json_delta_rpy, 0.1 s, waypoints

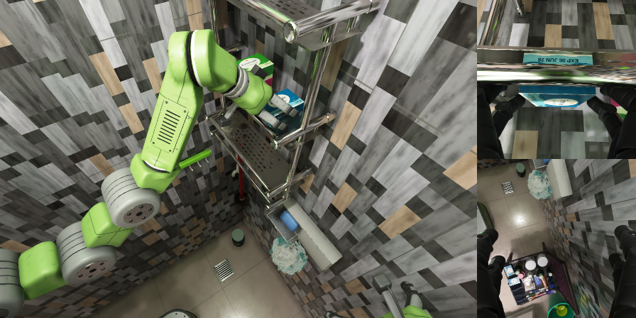R 673 -207 1382, 28 24 -93, 94 -25 23, 126, tips 18 -74 147, 18 74 147, -18 74 147, -18 -74 147. L 759 214 1515, 70 0 -72, 0 100 0, 78, tips 19 47 146, 18 -47 147, -18 -47 147, -18 47 147. Camera 465 -111 1892, 29 52 -80, 85 -53 -3

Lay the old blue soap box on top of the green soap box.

{"right": {"position": {"x": -0.6, "y": 0.2, "z": -0.8}, "rotation": {"roll": 0.0, "pitch": -0.1, "yaw": 0.0}}, "left": {"grip": 0.57, "thumb": {"thumb_x": 0.0, "thumb_y": -6.0, "thumb_z": 0.0}, "index": {"index_x": 0.0, "index_y": 6.0, "index_z": 0.0}, "middle": {"middle_x": 0.0, "middle_y": 6.0, "middle_z": 0.0}, "ring": {"ring_x": 0.0, "ring_y": -5.0, "ring_z": 0.0}}}
